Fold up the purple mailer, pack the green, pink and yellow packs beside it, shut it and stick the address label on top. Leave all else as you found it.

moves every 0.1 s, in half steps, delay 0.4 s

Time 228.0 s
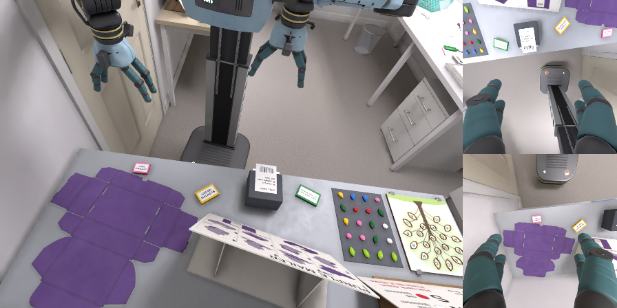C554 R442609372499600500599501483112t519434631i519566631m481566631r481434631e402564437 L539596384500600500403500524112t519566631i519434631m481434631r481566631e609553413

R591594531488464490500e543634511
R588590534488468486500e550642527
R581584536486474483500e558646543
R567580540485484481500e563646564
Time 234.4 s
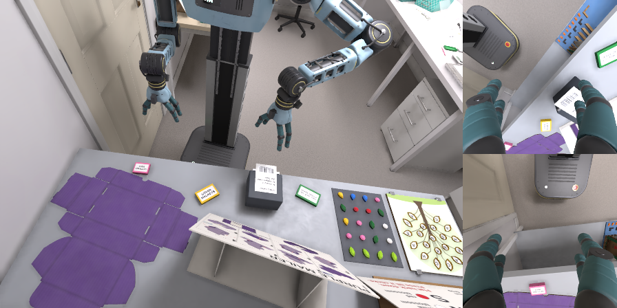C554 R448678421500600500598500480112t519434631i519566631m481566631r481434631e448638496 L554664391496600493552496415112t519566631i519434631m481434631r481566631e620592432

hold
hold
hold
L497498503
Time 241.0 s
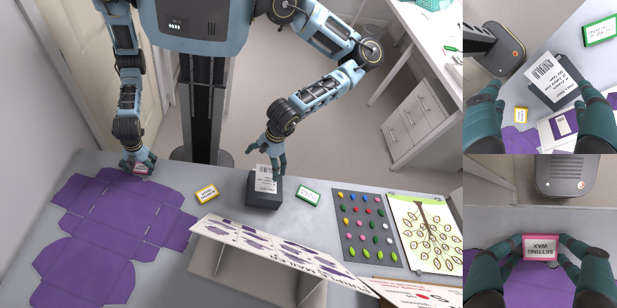C554 R434697367498600500600502494052t519467631i519535632m481535632r481459631e421638443 L543664359500600500565500424112t519566631i519434631m481434631r481566631e602592404

Rr500512500
Rt500501500i500498500m500498500r500502500
Rt500506500i500490499m500490499r500510500
Rt500511498i500482497m500482497r500518498
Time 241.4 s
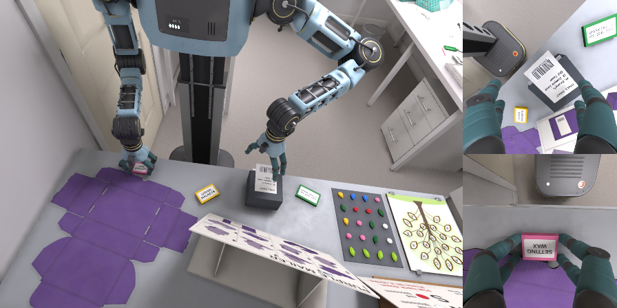C554 R434697367498600499600502494054t519465631i519535631m481535631r481460631e421638443 L543664359500600500565500424112t519566631i519434631m481434631r481566631e602592404

Rt500514497i500479496m500479495r500524497
Ri500482496m500483496r500525497
Rm500486497r500520498
R503506503r500519498
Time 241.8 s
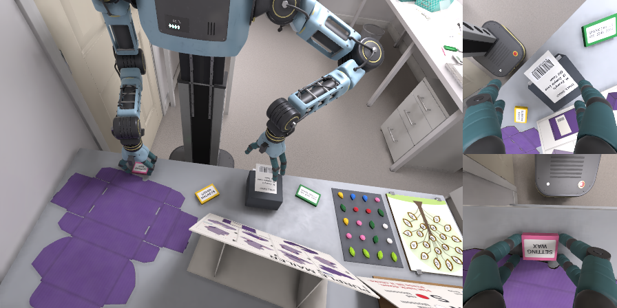C554 R434698367498600499600502494052t519466631i519535631m481534631r481459631e421638443 L543664359500600500565500424112t519566631i519434631m481434631r481566631e602592404

hold
hold
R504506501e485500495
Re445498487
Re409494475
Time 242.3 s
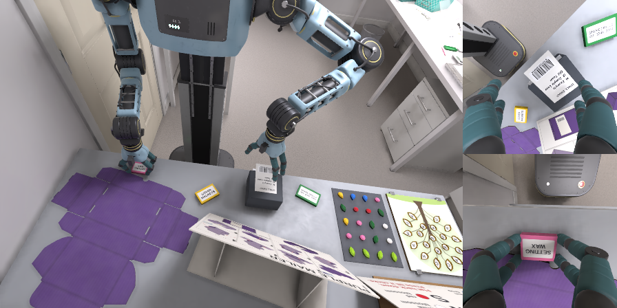C554 R434698367498600499600502494050t519466631i519532631m481530631r481463630e421638443 L543664359500600500565500424112t519566631i519434631m481434631r481566631e602592404

Re389486465
Re386478455
Re391470448
Re399462443
R501500504e413460445
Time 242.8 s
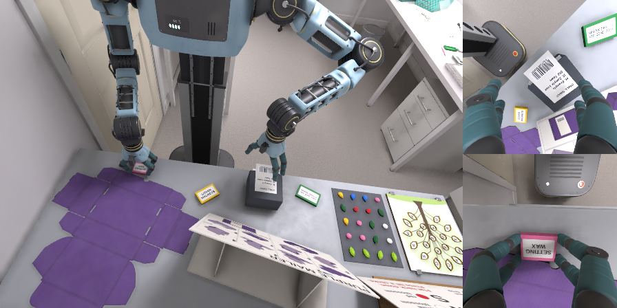C554 R434698367498600499600502494050t519466631i519532631m481530631r481463630e414638441 L544664359500600500565500424112t519566631i519434631m481434631r481566631e602592404

R505480504e441468460
R516458501m500484496r500517498e468480469
R538440491501490496500e495492463
R565440481501482498500
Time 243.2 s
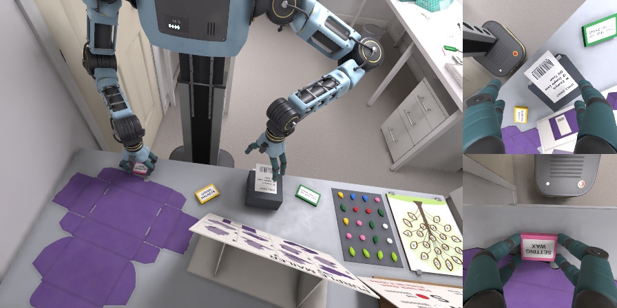C554 R434698367498600499600502494049t519466630i519532631m481530631r481464630e396634432 L543664359500600500565500424112t519566631i519434631m481434631r481566631e602592404

R593458466501470498500
R610478457501464498500
R622488453501458498500
R625490452500458500500
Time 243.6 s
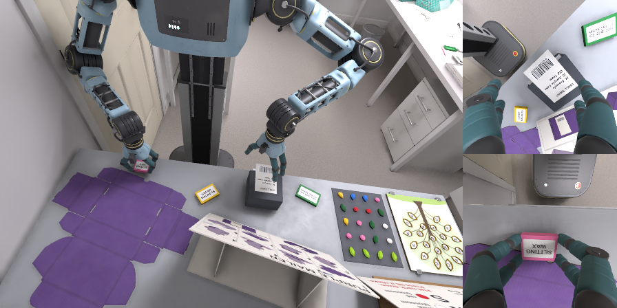C554 R437692367499600500600501495050t519467630i519532631m481531631r481465631e389630426 L543664358500600500565500424112t519566631i519434631m481434631r481566631e602592404

R624490453500458500500
R624492453498458499500
R625492452499458497500
R622496453499458497500
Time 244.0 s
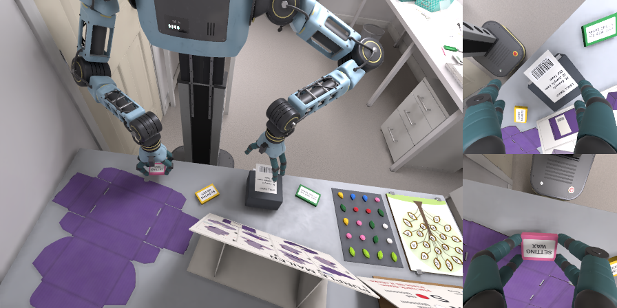C554 R454687360500600500599500515050t519467630i519532631m481531631r481465631e400632414 L543664358500600500565500424112t519566631i519434631m481434631r481566631e602592404

R617506455499462497500
R603520461499470497500
R573536475498482499500
R540542486
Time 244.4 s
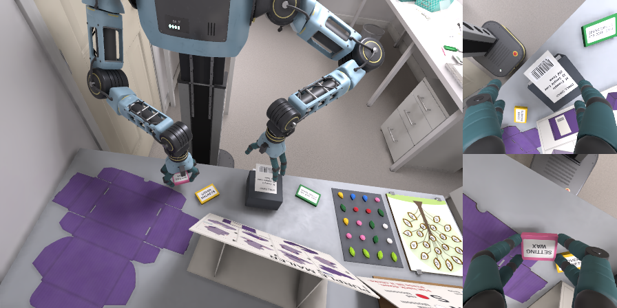C554 R476686351499600501592500539050t519467630i519532631m481531631r481465631e417630400 L544664358500600500565500424112t519566631i519434631m481434631r481566631e602592404

R516538497e526486491
R504526499497500497500e507492492
hold
hold
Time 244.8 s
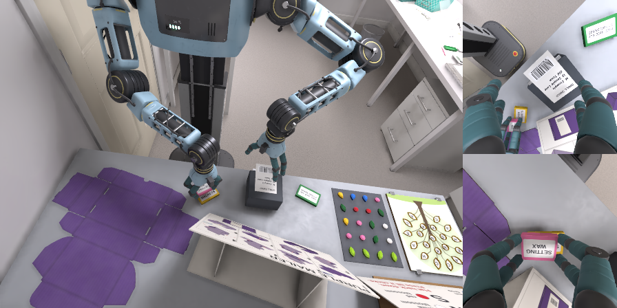C554 R494689344499600501583500556050t519467630i519532631m481531631r481465631e436622392 L544664358500600500565500424112t519566631i519434631m481434631r481566631e602592404

hold
hold
R497500503t500509499i500488498m500489498r500511499
Rt500502500i500497500m500497500r500502500
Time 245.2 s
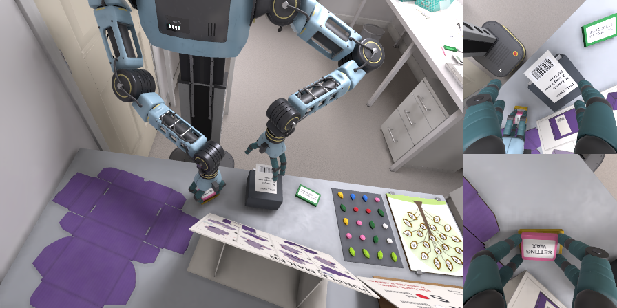C554 R497694343500600500582500557050t519467630i519532631m481531631r481465631e439620390 L543664358500600500565500424112t519566631i519434631m481434631r481566631e602592404

Rt500498500i500502500m500502500r500498500
Rt500496500i500503500m500503500r500496500
Rt500493500i500507500m500509500r500493500
Rt500493500i500508500m500511500r500493500
Rt500496500i500506500m500508500r500497500
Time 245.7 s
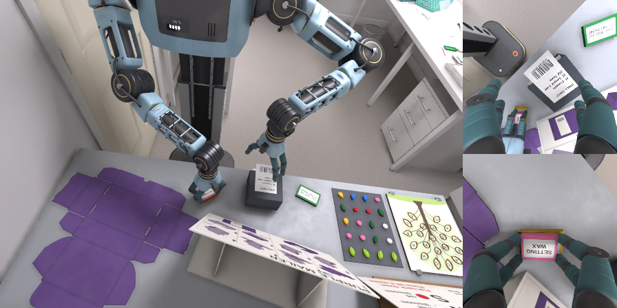C554 R497694343500600500582500557051t519466631i519533631m481532631r481464631e439621391 L544664358500600500565500424112t519566631i519434631m481434631r481566631e602592404

Rm500504500
R499494502
R499480502
R500460500
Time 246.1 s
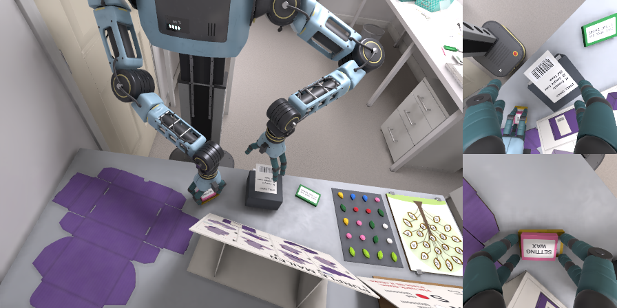C554 R497695343500600500583500556065t519459631i519540631m481540631r481458631e439621391 L543664358500600500565500424112t519566631i519434631m481434631r481566631e602592404

R500438500t500500501
R490428493500502500500t500506501i500495501m500495500r500506501
R460440473496510499500
R429460452494520498500i500495500
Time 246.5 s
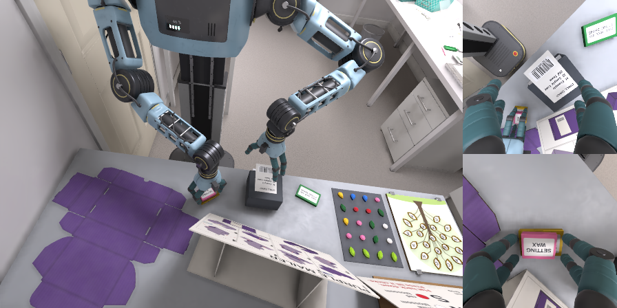C554 R497693343500600500583500556067t519459631i519541631m481542631r481458631e438621390 L544664358500600500565500424112t519566631i519434631m481434631r481566631e602592404

R408474439492526498500t500505500i500495500m500495500r500505500
R399480434490528497500t500505500i500495500m500495500r500505500
R400480432490528497500t500505500i500495500m500495500r500505500
R402480433489528496500t500505500i500495500m500495500r500505500 L494500500t500492500i500508500m500508500r500492500
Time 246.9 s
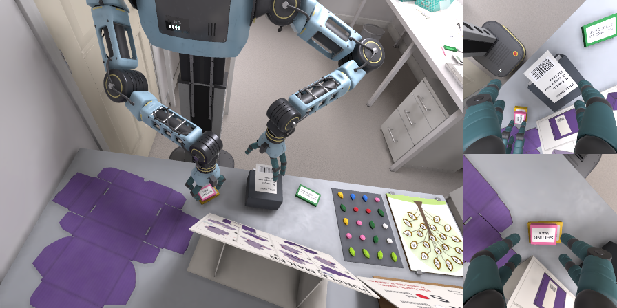C554 R494682341500600498584500554058t519463631i519538631m481538631r481462631e434620389 L544664358500600500565500424112t519566631i519434631m481434631r481566631e602592404

R402480433489528496500t500506500i500495500m500495500r500505500 L475502494500502500500t500488500i500512500m500512500r500488500
R401480435489528496500t500506500i500495500m500495500r500506500 L448504486500504500500t500488500i500512500m500512500r500488500
R399482434490528497500t500506500i500495500m500495500r500506500 L416508475500506500500t500489500i500511500m500511500r500489500
R401482435490526497500t500506500i500494500m500494500r500506500 L393512466498508499500t500489500i500511500m500511500r500489500
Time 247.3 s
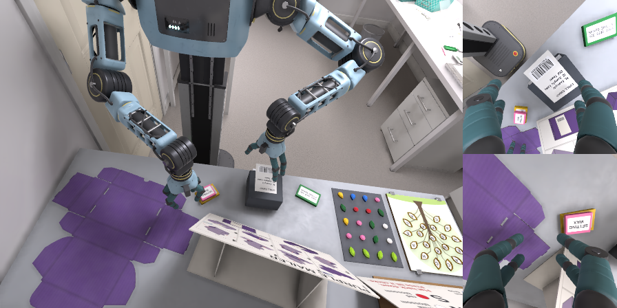C554 R477679329502600493592501539048t519469632i519533631m481534631r481467631e423621387 L543664358500600500565500424112t519566631i519434631m481434631r481566631e602592404

R408482439490524497500t500506500i500494500m500494500r500506500 L378514461498510499500t500489500i500511500m500511500r500489500
R418482447490522499500t500506500i500494500m500494500r500506500 L374516460498510499500t500494500i500506500m500506500r500494500
R436486458492518499500t500506500i500494500m500494500r500506500 L376520462498510499500t500493500i500511500m500511500r500489500
R453488470494514500500t500506500i500494500m500494500r500506500 L381526466498508499500t500497500i500504500m500504500r500496500
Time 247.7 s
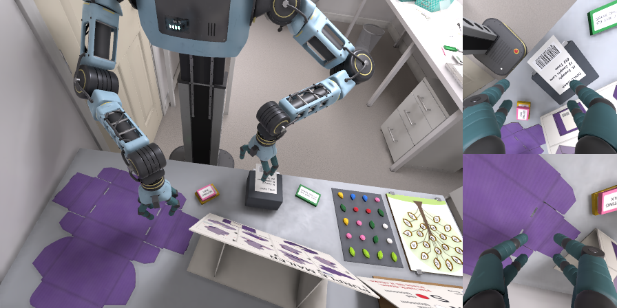C554 R461676317503599487597500524036t519476632i519528631m481528631r481473632e415619386 L534665355500600501563501422087t519551631i519448631m481448631r481552631e598599400

R473494485t500506500i500494500m500494500r500506500 L396540471i500503500m500503500r500497500
R487496494498504499500t500506500i500494500m500494500r500506500 L413548477
Ri500494500m500494500r500506500 L435548486497502501500
Ri500494500m500494500r500506500 L455538490
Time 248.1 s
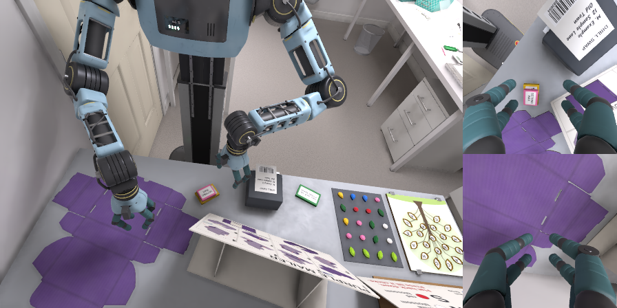C554 R447673308502598482599500511022t519483632i519521631m481522631r481480632e410617385 L513669348500600501558500419067t519541631i519458632m481458632r481542632e581612389

Ri500495500m500494500 L476524497
Rt500504498i500495498m500495498r500505498
Rt500500499i500498500m500497500r500502500
Ri500499500m500499500
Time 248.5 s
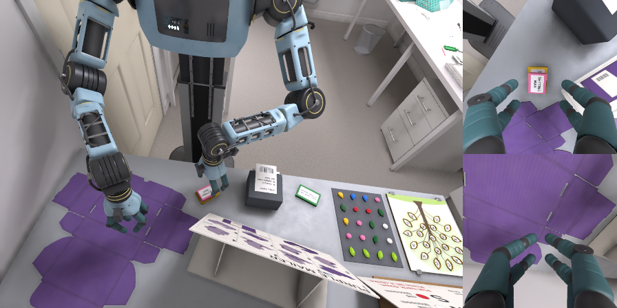C554 R445673306502598481600500509009t519489632i519514631m481515631r481486632e409616385 L499676344501600501557500418065t519540631i519459631m481459631r481541632e566618382

hold
hold
hold
hold
L501500503
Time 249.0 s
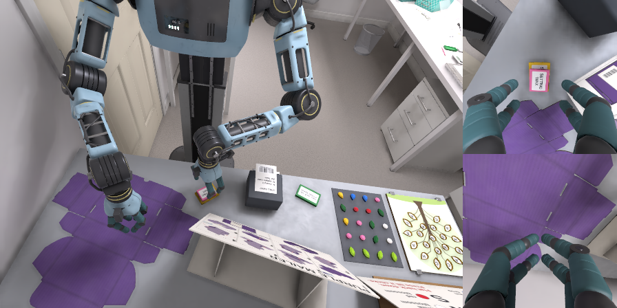C554 R445673306502598481600500509004t519490630i519510631m481510631r481490631e409616385 L497679343500600500556500417065t519540631i519459631m481459631r481541632e563619382

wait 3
L501522503
L503544503
L503566503
L503572503
L501568503
L501556503
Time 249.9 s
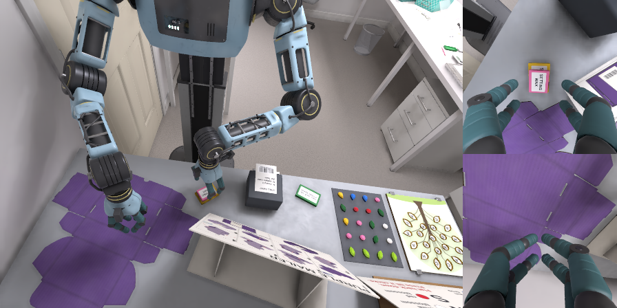C554 R445673306502598481600500509004t519490631i519510631m481510631r481490632e409616385 L497681343500600500557500418065t519540631i519459631m481459631r481541632e563620382

L501540503
L499528502
L499516502
hold
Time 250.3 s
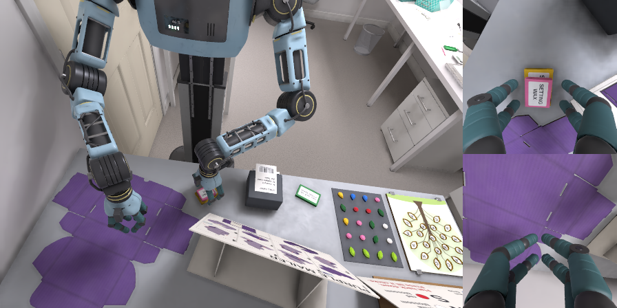C554 R445673306502598481600500509004t519490631i519510631m481510631r481490632e409616385 L497693343500600500556500417065t519540631i519459631m481459631r481541632e561622384

hold
Lt500495500i500505500m500505500r500495500
Lt500489500i500511500m500511500r500489500
Lt500489500
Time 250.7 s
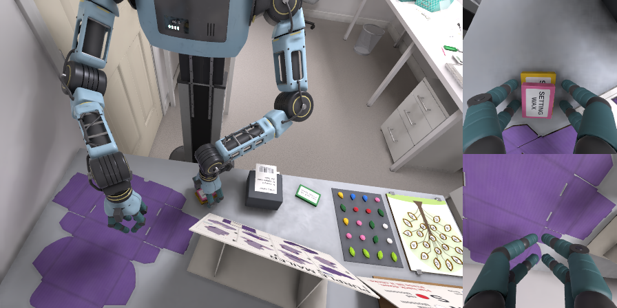C554 R445672306502598481600500509004t519490631i519510631m481510631r481490632e409616385 L497697343500600500556500417065t519540631i519459631m481459631r481541631e559623385

Lt500488500i500512500m500512500r500488500
Lt500494500i500511500m500511500r500489500
Lt500500499i500500499m500500499r500498499
Lt500494498i500509498m500508498r500493498
Lt500489497i500516496m500516496r500485496
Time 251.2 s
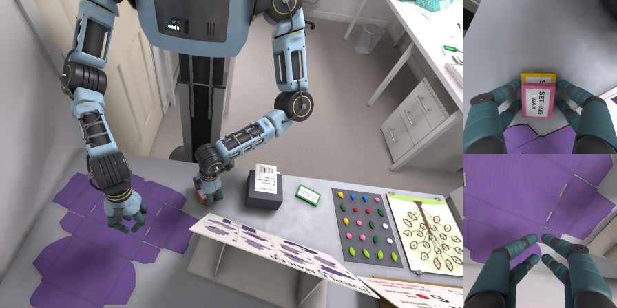C554 R445673306502598481600500509004t519490631i519510631m481510631r481490632e409616385 L497697343500600500556500417050t519532631i519466632m481466632r481534632e559623385

Lt500485496i500523494m500523494r500479494
hold
hold
L501480503r500481495
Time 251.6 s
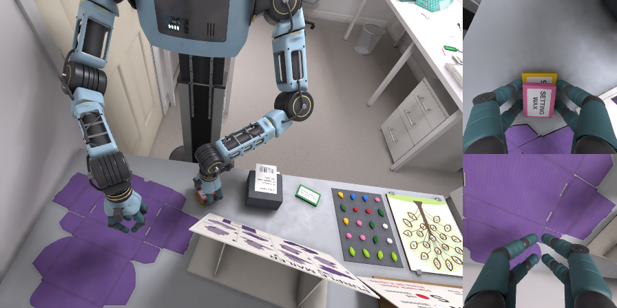C554 R445673306502598481600500509004t519490631i519510631m481510631r481490632e409616385 L497697343500600500556500417047t519531631i519467631m481467631r481531631e559623385

L504458501500498500500
L513428500500496500500
L525408500500492500500
L545400497500486500500
L561404494500480500500
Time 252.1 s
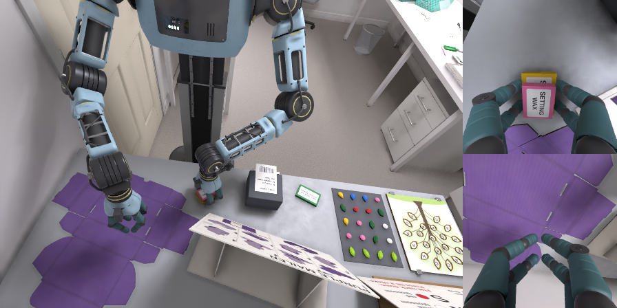C554 R445673306502598481600500509004t519490631i519510631m481510631r481490632e409616385 L497696343500600500556500417044t519529630i519468631m481469631r481529631e559623385

L576420491501476498500
L586438486501476498500
L599458479503474499500
L607476475503472499500
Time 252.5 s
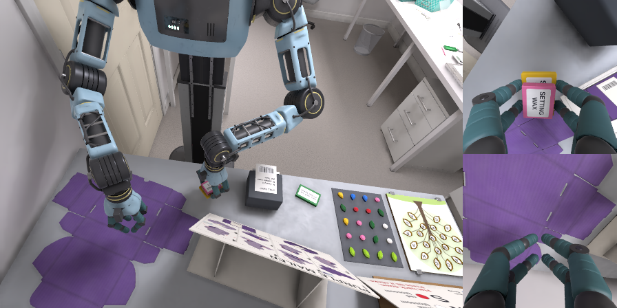C554 R445673306502598481600500509004t519490631i519510631m481510631r481490632e409616385 L502681343500600499561500421044t519529630i519468631m481469631r481529631e566620384

L612490473502472501500
L616496472501472498500
L617498470500472500500
L617498470499472497500
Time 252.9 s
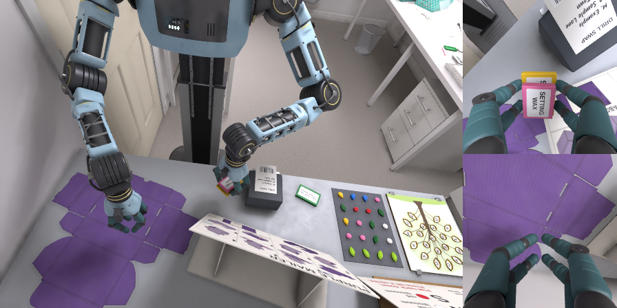C554 R445673306502598481600500509004t519490631i519510631m481510631r481490632e409616385 L517671340500600500572500431044t519529630i519468631m481469631r481529631e577614387

L615498469499472497500
L614496471499472497500
L614498471501470498500
L614500471500470500500
